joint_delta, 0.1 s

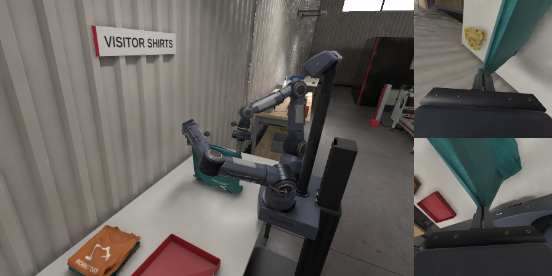R joints -58 19 -23 109 5 57 57, 336 22 332, -1 28 -96, -41 -88 -25, 4. L joints 29 63 77 74 -52 59 -127, 618 38 329, 26 -67 -69, -18 67 -72, 3. Torso joints 590. Base. Camera -26 1124 889, 42 -82 -39, -88 -47 4

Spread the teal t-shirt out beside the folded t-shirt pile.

R500515505501507485502502 L515501499509500494496502 B500500500
